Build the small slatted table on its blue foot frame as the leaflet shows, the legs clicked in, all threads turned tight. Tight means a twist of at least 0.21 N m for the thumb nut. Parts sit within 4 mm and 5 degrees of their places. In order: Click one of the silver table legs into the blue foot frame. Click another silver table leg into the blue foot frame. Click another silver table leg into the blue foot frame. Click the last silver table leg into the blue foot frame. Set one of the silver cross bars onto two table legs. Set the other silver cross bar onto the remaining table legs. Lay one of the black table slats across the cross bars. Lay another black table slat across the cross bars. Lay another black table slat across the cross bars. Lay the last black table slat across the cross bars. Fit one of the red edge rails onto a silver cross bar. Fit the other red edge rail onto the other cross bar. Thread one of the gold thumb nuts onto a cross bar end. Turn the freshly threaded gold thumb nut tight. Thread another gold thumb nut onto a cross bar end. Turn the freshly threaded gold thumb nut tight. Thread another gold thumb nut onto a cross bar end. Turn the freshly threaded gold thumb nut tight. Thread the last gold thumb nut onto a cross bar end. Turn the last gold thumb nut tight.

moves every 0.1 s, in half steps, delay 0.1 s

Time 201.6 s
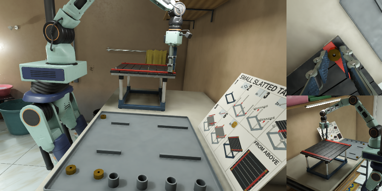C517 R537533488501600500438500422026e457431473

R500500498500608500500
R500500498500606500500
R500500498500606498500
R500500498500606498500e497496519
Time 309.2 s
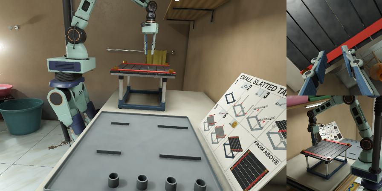C517 R509515568502600499408502540035e427414554

hold
hold
hold
hold
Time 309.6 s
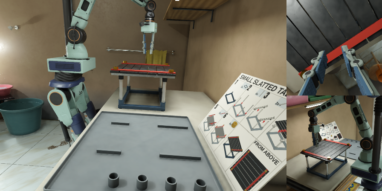C517 R508515568501600499408501540035e427414554

hold
hold
hold
hold
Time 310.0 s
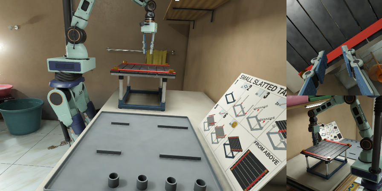C517 R508515568501600499408501540035e427414554

hold
hold
hold
hold
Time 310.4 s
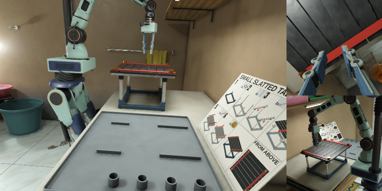C517 R508515568501600499408501540035e427414554

done
